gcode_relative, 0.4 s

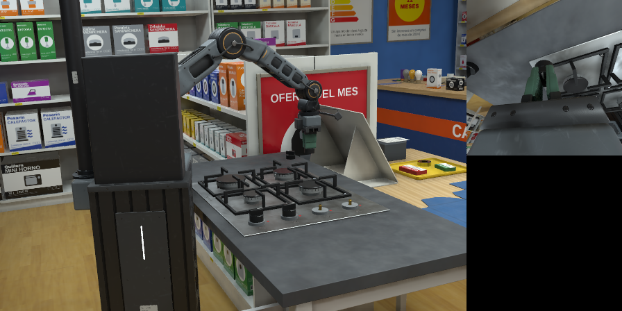R 289 -507 99, 0 0 -100, -99 -17 0, 11. Base. Camera -1466 -247 470, 98 0 -22, -1 -100 -5

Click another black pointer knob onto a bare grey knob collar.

G91 G1 X-104.9 Y8.0 Z0.6 A0.2 B-0.2 C2.1 S0.0
